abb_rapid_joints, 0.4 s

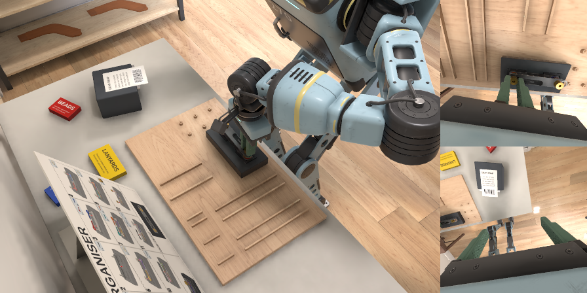R joints 161 49 -95 103 122 -107 58, 438 -249 339, 0 0 -100, 0 -100 0, 110. L joints 132 54 -104 127 92 -82 65, 417 225 73, 0 0 -100, -12 -99 0, 15. Torso joints 338. Base. Camera 800 732 860, -33 -54 -78, -84 55 -3
T_ROB_R: MoveAbsJ [160.9,48.6,-95.0,103.3,121.5,-107.3,58.5], vmax, fine, tool0;
T_ROB_R: g_MoveTo 110.0;
T_ROB_L: MoveAbsJ [132.3,54.0,-103.8,126.6,91.7,-82.1,64.9], vmax, fine, tool0;
T_ROB_L: g_MoveTo 14.6;
Set_torso [337.9];
Set_base [0.0,0.0,0.0];

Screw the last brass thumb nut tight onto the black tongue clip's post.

T_ROB_L: MoveAbsJ [131.4,54.2,-102.8,126.5,91.5,-82.6,11.3], vmax, fine, tool0;
T_ROB_L: g_MoveTo 0.3;
Set_base [0.1,0.0,0.0];
